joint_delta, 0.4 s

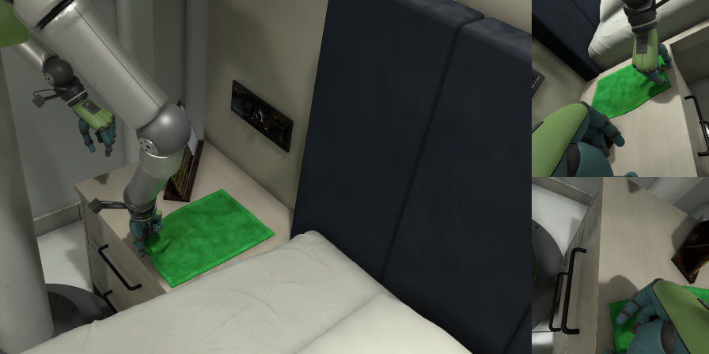R joints 31 35 -111 72 -9 -17 60, 268 -195 484, -7 -23 -97, 52 83 -23, 20, tips 15 22 124, 15 70 125, 7 44 74, -10 40 66, -22 39 59. L joints 19 40 -80 94 27 -19 2, 301 64 614, 4 -8 -100, -41 91 -9, 20, tips 15 -23 124, 15 -71 125, 7 -44 74, -10 -40 66, -21 -39 60. Camera -281 -1161 1577, 56 56 -61, 76 -65 9

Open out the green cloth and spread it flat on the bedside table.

R499497499498502497499501t500499500i500502500m500500500r500500500l500500500 L496504506503499498504499t500500500i500501500m499500499r500500500l500500499
